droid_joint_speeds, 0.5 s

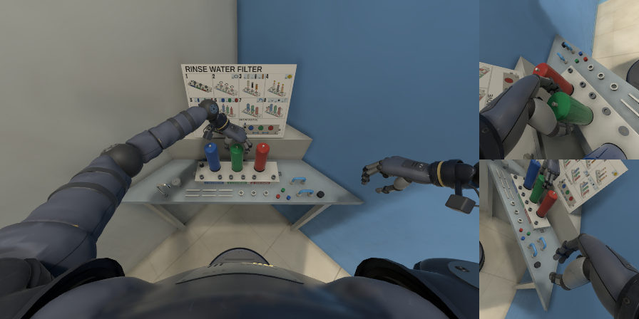R joints 35 115 -64 124 127 -27 -50, 343 -417 283, 0 0 -100, 79 61 0, 25, tips 15 27 125, 23 66 126, 7 67 126, -10 41 66, -21 39 60. L joints 62 17 -70 64 93 -69 -63, 567 11 173, 0 1 -100, 14 99 1, 65, tips 16 -5 124, 24 -85 126, 7 -85 126, -10 -41 59, -22 -41 53. Torso joints 886. Base. Head 0 55. Camera 123 0 736, 57 0 -82, 0 -100 0

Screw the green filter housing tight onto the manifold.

[-0.01, -0.01, 0.00, 0.00, -0.01, 0.01, 0.01, 0.74, 0.000, 0.000, 0.000, 0.000, 0.000, 0.000, 0.000, 0.000, 0.000, 0.000, 0.000, 0.000, 0.000, 0.000, 0.000, -0.43, 0.15, 0.28, 0.81, -1.63, 0.18, 2.45, 0.34, -0.001, -0.002, 0.000, 0.000, 0.000, 0.000, 0.000, 0.000, 0.000, 0.000, 0.000, 0.008, -0.001, 0.001, 0.006, 0.003, 0.000, 0.000, 0.000, 0.00, 0.00]
